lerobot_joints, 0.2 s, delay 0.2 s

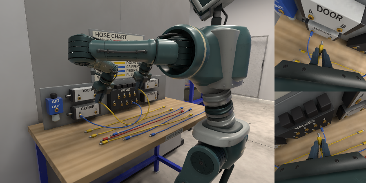R joints 101 15 -110 98 -112 75 -80, 521 -32 188, 49 -10 -87, -19 -98 0, 13. L joints 93 57 -107 111 -123 65 -105, 520 269 154, 48 9 -87, 18 -98 0, 13. Torso joints 473. Base. Camera -284 721 397, 72 -66 -21, -68 -73 1
{"right_j1.pos": 101.1, "right_j2.pos": 14.7, "right_j3.pos": -110.2, "right_j4.pos": 98.1, "right_j5.pos": -112.4, "right_j6.pos": 74.7, "right_j7.pos": -79.6, "right_grip.pos": 12, "left_j1.pos": 92.9, "left_j2.pos": 56.6, "left_j3.pos": -107.4, "left_j4.pos": 111.2, "left_j5.pos": -123.3, "left_j6.pos": 65.2, "left_j7.pos": -104.9, "left_grip.pos": 12, "t1.pos": 473.2, "forward.pos": 0.0, "left.pos": 0.0, "turn_left.pos": 0.0}

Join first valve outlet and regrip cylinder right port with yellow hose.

{"right_j1.pos": 98.0, "right_j2.pos": 8.0, "right_j3.pos": -109.7, "right_j4.pos": 90.3, "right_j5.pos": -113.7, "right_j6.pos": 68.8, "right_j7.pos": -89.3, "right_grip.pos": 0, "left_j1.pos": 88.1, "left_j2.pos": 56.2, "left_j3.pos": -109.3, "left_j4.pos": 105.7, "left_j5.pos": -125.0, "left_j6.pos": 54.2, "left_j7.pos": -115.5, "left_grip.pos": 0, "t1.pos": 473.3, "forward.pos": -0.1, "left.pos": 0.0, "turn_left.pos": 0.0}
